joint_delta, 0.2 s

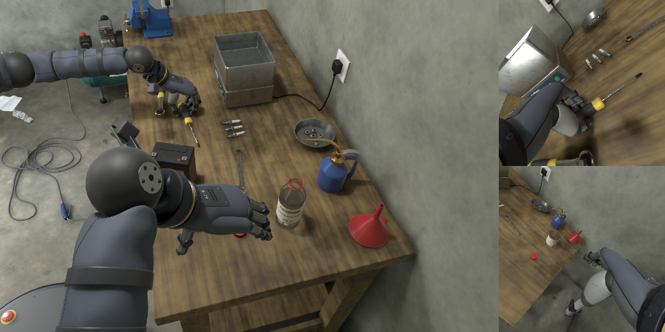R joints 102 61 -75 120 -104 90 -122, 495 -237 298, 0 0 -100, 100 0 0, 96, tips 15 -12 123, 21 106 124, 4 106 125, -13 107 122, -28 104 102. L joints 44 51 -44 84 54 -58 13, 629 352 15, 0 0 -100, -99 15 0, 22, tips 16 -26 124, 21 -63 126, 4 -63 125, -13 -59 121, -28 -59 109. Torso joints 600. Camera 388 -506 791, 32 57 -76, 90 -44 4

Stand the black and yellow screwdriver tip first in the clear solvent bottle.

R500501500501500500500500 L510505504512504482504485t501478493i500512496m500504498r500503500l500500500
